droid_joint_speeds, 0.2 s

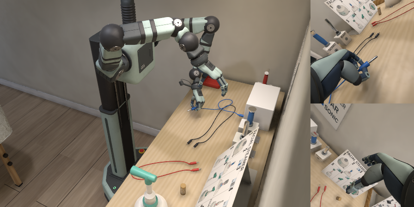R joints 152 31 50 100 61 -17 -24, 530 -188 451, 0 0 -100, 100 0 0, 81, tips 13 -10 103, 18 89 104, 3 90 105, -11 90 102. L joints 105 19 -2 123 -41 25 -62, 353 122 55, -18 -27 -95, -84 54 0, 1, tips 15 -28 90, 15 -48 91, 6 -37 58, -8 -34 52. Torso joints 811. Base. Camera 775 -1065 1073, -39 69 -61, 88 47 -4

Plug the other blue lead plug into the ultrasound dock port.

[-0.01, -0.01, 0.00, -0.02, 0.00, 0.00, 0.00, 0.00, 0.000, 0.000, 0.000, 0.000, 0.000, 0.000, 0.000, 0.000, 0.000, 0.000, 0.000, 0.000, 0.42, -0.01, -0.09, 0.30, 0.08, -0.07, 0.09, 1.00, 0.000, 0.000, 0.000, 0.000, 0.005, -0.003, 0.000, 0.000, -0.008, 0.000, 0.000, -0.008, -0.001, 0.000, 0.000, 0.00]
